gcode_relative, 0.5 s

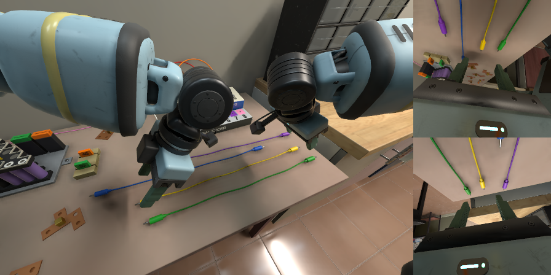R 497 -292 894, 15 -57 -81, 96 26 -1, 60. L 392 95 900, -15 57 -81, -97 -26 0, 60. Base. Camera 237 -9 1170, 71 -7 -70, -10 -99 0

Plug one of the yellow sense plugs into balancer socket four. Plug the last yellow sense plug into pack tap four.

T1 G91 G1 X8.2 Y-7.5 Z-38.3 A-8.1 B-2.0 C1.4 S19.9
T2 G91 G1 X1.3 Y12.0 Z-41.8 A7.7 B2.1 C0.6 S19.9
